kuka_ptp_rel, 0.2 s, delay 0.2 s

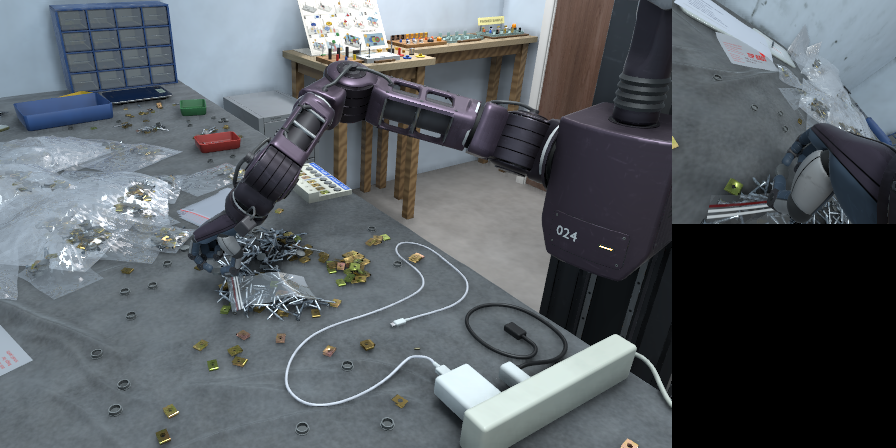R joints 117 55 -128 92 67 -77 98, 549 -377 46, 0 0 -100, 52 -86 0, 6, tips 15 25 91, 15 51 91, 6 37 57, -8 35 51, -18 34 46. Torso joints 442. Base. Camera 899 302 512, -59 -67 -45, -75 66 1

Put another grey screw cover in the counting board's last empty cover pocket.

PTP_REL {A1 4.07, A2 10.46, A3 -0.06, A4 4.78, A5 -3.49, A6 -1.06, A7 -7.70}
GRIP(3.3)
